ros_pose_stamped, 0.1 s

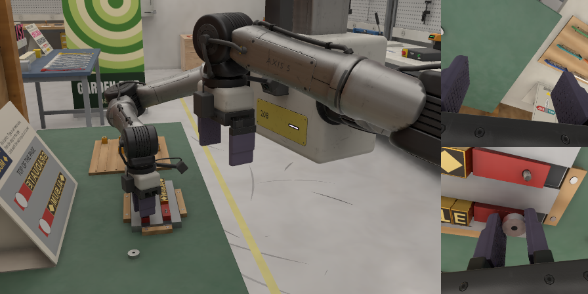R 414 -98 44, 0 0 -100, -9 100 0, 24. L 380 252 309, 0 0 -100, 0 100 0, 94. Base. Camera 706 846 551, -44 -83 -34, -88 47 0
right_pose: {position: {x: 0.4139, y: -0.0978, z: 0.0439}, orientation: {x: -0.046, y: 0.999, z: 0.000, w: 0.001}}
right_gripper: {position: 0.0243}
left_pose: {position: {x: 0.3804, y: 0.2517, z: 0.3093}, orientation: {x: 0.000, y: -1.000, z: 0.000, w: 0.000}}
left_gripper: {position: 0.0940}
base: {forward: 0.0000, left: 0.0000, turn_left: 0.000}

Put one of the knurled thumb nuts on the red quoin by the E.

right_pose: {position: {x: 0.4130, y: -0.0980, z: 0.0430}, orientation: {x: 0.205, y: 0.979, z: 0.000, w: 0.001}}
right_gripper: {position: 0.0148}
left_pose: {position: {x: 0.3801, y: 0.2513, z: 0.3089}, orientation: {x: 0.000, y: -1.000, z: 0.000, w: 0.000}}
base: {forward: 0.0000, left: 0.0001, turn_left: 0.000}
